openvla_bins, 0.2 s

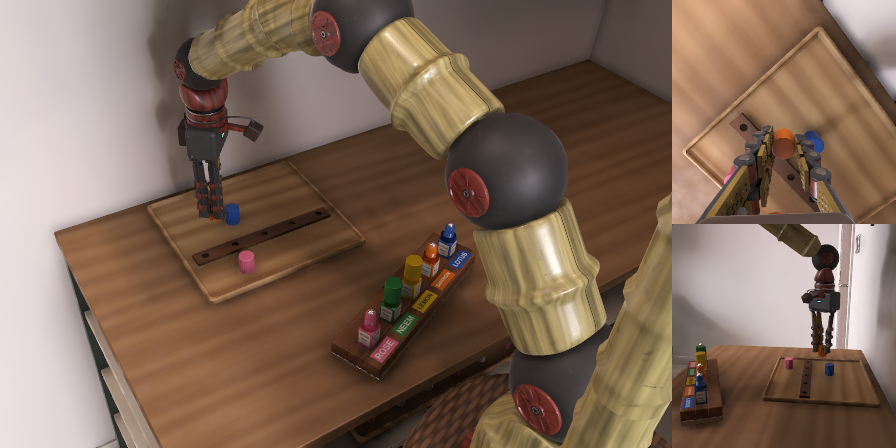R -222 -40 1261, -5 76 65, 10 -64 76, 25. Base. Camera 878, 4 -76 -65

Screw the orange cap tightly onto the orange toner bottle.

160 126 114 130 99 105 37 128 128 128
